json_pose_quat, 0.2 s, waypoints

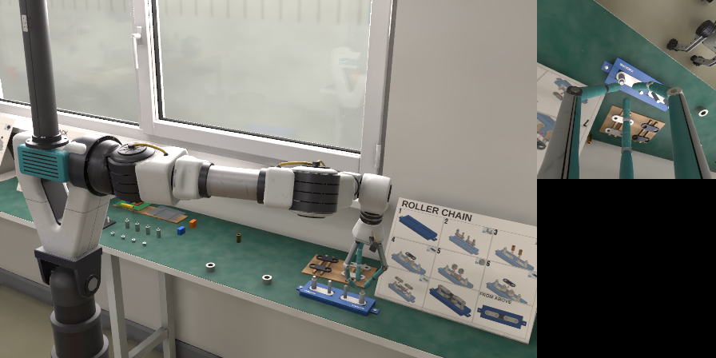R 480 -598 79, 6 10 -99, 6 99 10, 27, tips 0 -20 200, 17 10 200, -17 10 199. Base. Camera -847 -948 893, 84 41 -35, 44 -90 1
{"arm": {"position": [0.480, -0.598, 0.079], "rotation": [0.026, 0.032, 0.998, 0.051], "gripper": 0.027, "thumb": [0.000, -0.020, 0.200], "index": [0.017, 0.010, 0.200], "middle": [-0.017, 0.010, 0.199]}, "base": [0.000, 0.000, 0.000]}

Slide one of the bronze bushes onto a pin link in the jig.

{"arm": {"position": [0.496, -0.558, 0.092], "rotation": [0.094, 0.106, 0.989, 0.036]}}
